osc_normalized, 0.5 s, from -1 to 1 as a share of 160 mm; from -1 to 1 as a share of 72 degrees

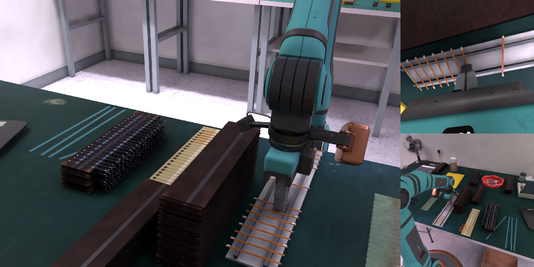R 564 21 23, 0 0 -100, -100 6 0, 2. Camera 1165 100 470, -82 -33 -47, -37 93 1

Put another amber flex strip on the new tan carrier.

[-0.086, 0.026, 0.099, 0.000, 0.000, 0.000, 1.00]
